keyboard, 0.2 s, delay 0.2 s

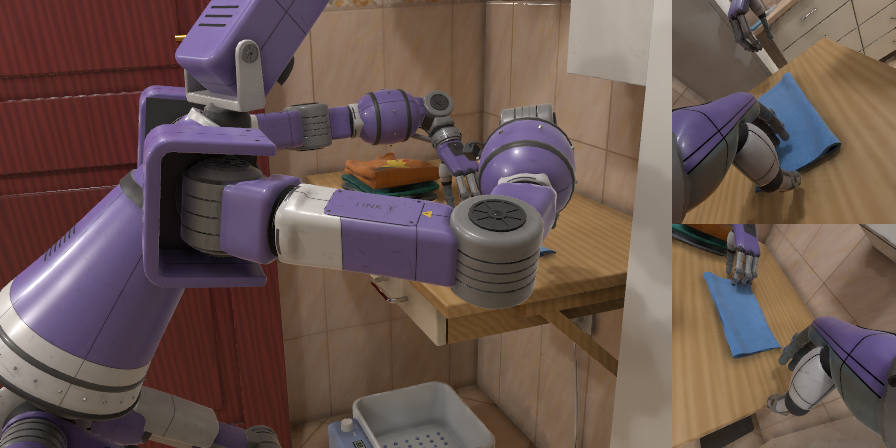R 296 387 1051, 4 100 8, 46 -9 89, 43, tips 15 18 124, 21 76 125, 4 76 125, -13 76 122. L 234 453 1372, 4 99 -11, -35 12 93, 44, tips 15 -17 124, 21 -76 125, 4 -77 125, -13 -77 122. Base. Camera 1268, -2 33 94, 100 5 0

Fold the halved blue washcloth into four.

L> f2 s1
